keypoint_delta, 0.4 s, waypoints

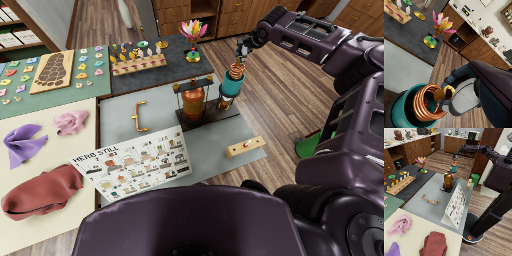R 213 358 536, 1 100 2, -8 -2 100, 18, tips 12 24 104, 20 53 105, 5 55 106, -8 36 47, -18 35 43. Base. Camera 715, 0 88 47, 100 0 0

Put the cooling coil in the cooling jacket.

R500505499499500516501500486t502520494i498488496m500488495r500500500l501499501 B500500500
